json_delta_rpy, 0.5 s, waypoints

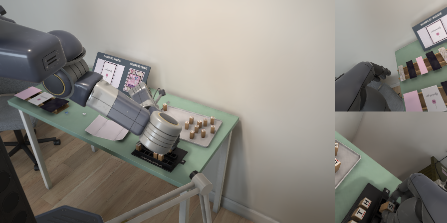R 301 -440 55, 0 -1 -100, -25 -97 1, 4, tips 15 33 124, 16 59 125, 7 45 63, -11 43 56, -22 42 51. L 455 329 321, 0 0 -100, -100 0 0, 96, tips 15 12 123, 21 -106 124, 4 -106 125, -13 -107 122, -28 -104 102. Base. Camera -504 -684 801, 78 25 -57, 30 -95 0

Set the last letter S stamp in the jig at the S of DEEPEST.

{"right": {"position": {"x": -0.8, "y": 0.5, "z": -4.9}, "rotation": {"roll": 0.4, "pitch": 0.2, "yaw": -1.6}, "grip": 0.00, "thumb": {"thumb_x": 1.5, "thumb_y": 11.1, "thumb_z": -3.1}, "index": {"index_x": 0.9, "index_y": -10.0, "index_z": -3.1}, "middle": {"middle_x": 0.0, "middle_y": 0.1, "middle_z": 0.0}, "ring": {"ring_x": -0.2, "ring_y": 0.4, "ring_z": -0.2}, "little": {"little_x": 0.5, "little_y": 0.0, "little_z": 0.0}}, "left": {"position": {"x": -0.4, "y": -0.3, "z": 0.2}, "rotation": {"roll": 0.0, "pitch": -0.1, "yaw": 0.0}}, "base": {"forward": 0.0, "left": 0.1, "turn_left": 0.0}}
